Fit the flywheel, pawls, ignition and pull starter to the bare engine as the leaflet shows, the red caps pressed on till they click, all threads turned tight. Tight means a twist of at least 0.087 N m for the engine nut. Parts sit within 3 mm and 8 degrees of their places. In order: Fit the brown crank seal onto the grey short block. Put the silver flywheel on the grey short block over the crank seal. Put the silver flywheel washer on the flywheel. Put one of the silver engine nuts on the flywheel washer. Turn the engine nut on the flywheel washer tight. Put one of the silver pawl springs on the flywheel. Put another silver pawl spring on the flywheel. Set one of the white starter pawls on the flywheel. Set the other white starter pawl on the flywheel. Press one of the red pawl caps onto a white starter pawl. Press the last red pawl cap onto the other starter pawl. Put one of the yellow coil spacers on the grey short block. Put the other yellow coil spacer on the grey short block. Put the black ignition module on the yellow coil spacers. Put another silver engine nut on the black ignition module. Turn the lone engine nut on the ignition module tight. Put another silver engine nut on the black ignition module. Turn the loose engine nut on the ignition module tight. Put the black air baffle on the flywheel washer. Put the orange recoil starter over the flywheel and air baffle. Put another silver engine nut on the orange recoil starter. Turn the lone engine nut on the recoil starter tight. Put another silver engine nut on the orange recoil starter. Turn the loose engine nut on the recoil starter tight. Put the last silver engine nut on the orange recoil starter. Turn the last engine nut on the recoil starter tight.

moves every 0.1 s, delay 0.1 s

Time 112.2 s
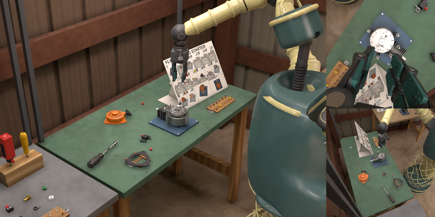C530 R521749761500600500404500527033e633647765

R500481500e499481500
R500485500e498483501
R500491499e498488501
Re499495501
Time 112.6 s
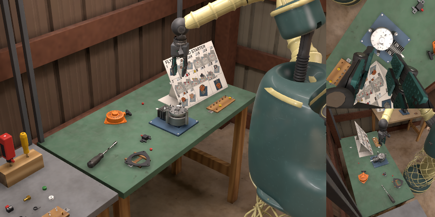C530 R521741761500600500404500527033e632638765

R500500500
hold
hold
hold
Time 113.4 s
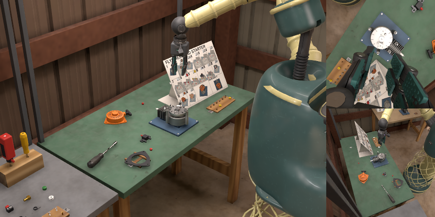C530 R520741763499600500404499527033e632637766

B542502527
R495501499 B550502529
B555502530
B556503530
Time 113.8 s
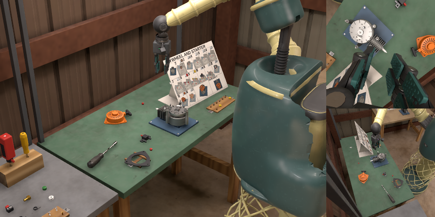C530 R495741768500600500402500522033e610637777

B554503529
B550503524
B542502519
B532502513
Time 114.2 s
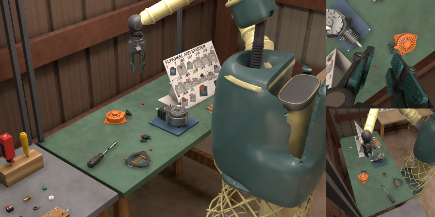C530 R466742771500600500401500514033e579637789

R504498499 B520502509
hold
hold
hold
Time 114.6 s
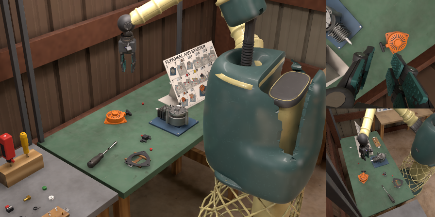C530 R457742772500600500401500512033e566637793

hold
hold
R499500500
hold
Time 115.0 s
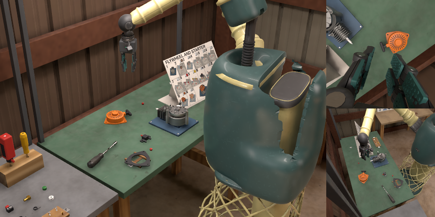C530 R458742772500600500401500512033e567637793

hold
hold
hold
R504493507500502500500 B500500500
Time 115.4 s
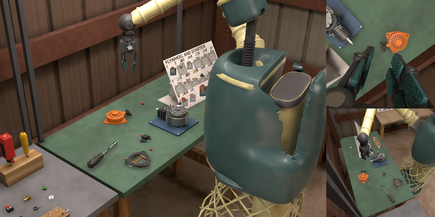C530 R458741772500600500401500512033e567637793

R510486517500504500505
R518484532500507500500
R524488545500511500500e533502513
R528492552500514500500e535505514
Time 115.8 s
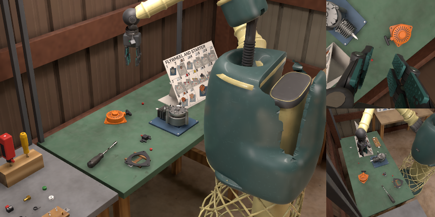C530 R464736782500600500402500520038e574636795

R529494554500516500500e534505512
R529496554500518499500e532505510
R529497555501519499500e529506509
R529499555501520499500e527506508
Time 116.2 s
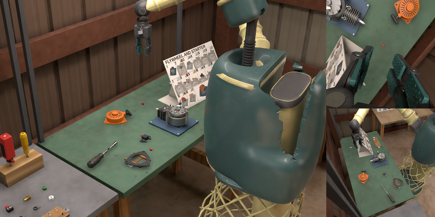C530 R476734807500600499410500544038e589639801

R530500556501521499500e525506507
R530501555501521499500e523507507
R529501555501520500500
R529503555501520500500
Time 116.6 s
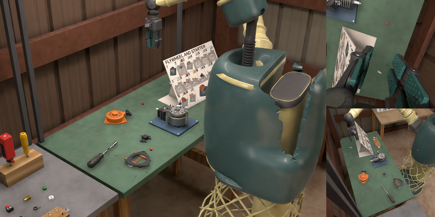C530 R489734831500600499428500570038e601642805

R529504555501519499500e514509506
R529506555501517499500e512512508
R529509554501516499500e510513508
R526511549501514500500e506513508
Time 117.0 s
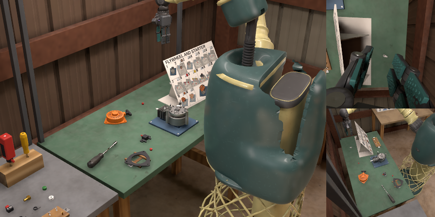C530 R502736856500600499450501587038e608647808

R521512541501510500500e503512507
R514512527501506499500e501510506
R508512515501504499500e499507504
R503507507
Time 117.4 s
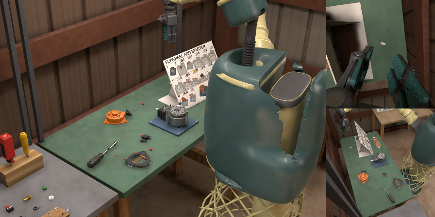C530 R511742872500600499462501593038e610653812

hold
R500499499501500500500
hold
hold
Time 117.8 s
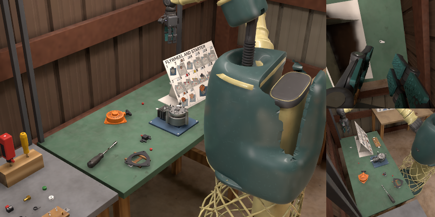C530 R511743873500600500463500593038e610654812

hold
R499499498
hold
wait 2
R499500501500511500500
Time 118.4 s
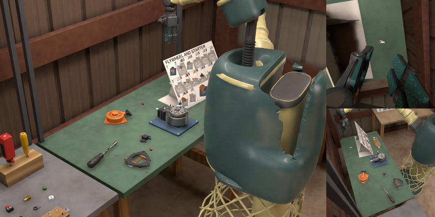C530 R511743873500600500463500593038e610653812

R498501502500524500500
R499502501500531500500
R500505501500535500500e491493496
R501508502501539500500e489493496
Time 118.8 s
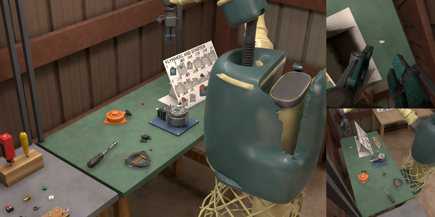C530 R511744874500600500493500600038e607651811

R501513504501543500500e486492495
R501517504500546500500e482492495
R502519503500548500500e480492494
R503523503500550499500e478494494
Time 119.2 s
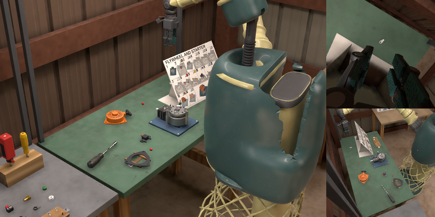C530 R511750875500600500554500584038e601648809

R504526503501551500500e477496495
R504531503501551500500e475498496
R504533503500550500500e472501496
R504536503500549500500e470504497
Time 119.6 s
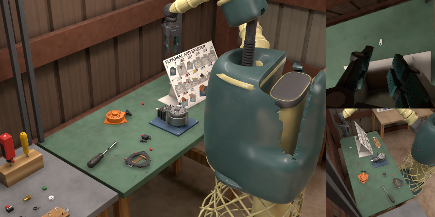C530 R512762877500600500597500522038e590646806

R504537502501548500500e470507498
R505539501501545500500e471510499
R505540501501542500500e471513501
R505539501500537500500
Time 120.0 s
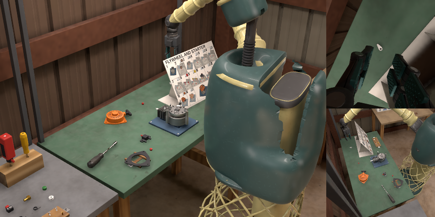C530 R514779878500600500588500452038e577649805

R505538501500533500500
R504536501501525500500
R504533500501517500500
R503529499501508500500
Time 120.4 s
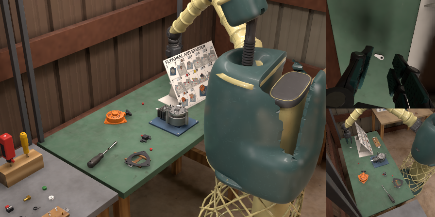C530 R516797879500600499554499416038e566657807

R503524499
R503517499500500500500
R502510499e504508505
R501505498e504504503
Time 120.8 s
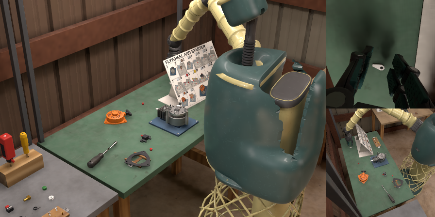C530 R517808879500600500547500412038e563663809

hold
hold
hold
R499501499
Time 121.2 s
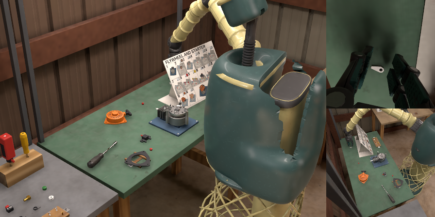C530 R518809879500600500547500412038e564664810

R497504498500501500500
R496505497
R496505496501501500500
R498507497
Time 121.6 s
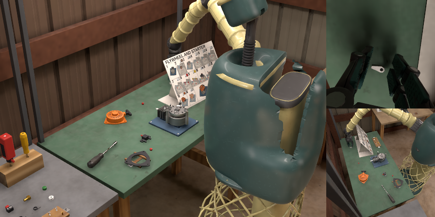C530 R517811878500600500546500411038e562665810

R500510499
R500508500
R499504500
R499500499
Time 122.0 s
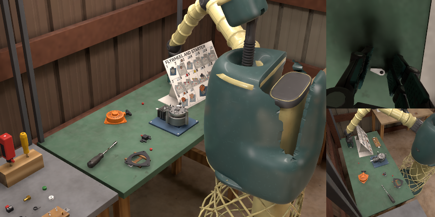C530 R516815878500600500546500411038e561668810

hold
R500499499500500501485
hold
hold
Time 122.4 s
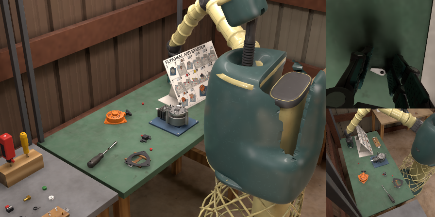C530 R516815878500600500546501411035e561668810

hold
hold
R500499499
hold
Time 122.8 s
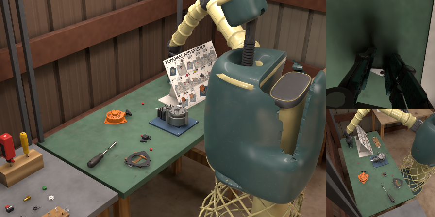C530 R516815878499600500546501411028e561668810

R500498499
R500497499
R500494499
R500491499
R500489500
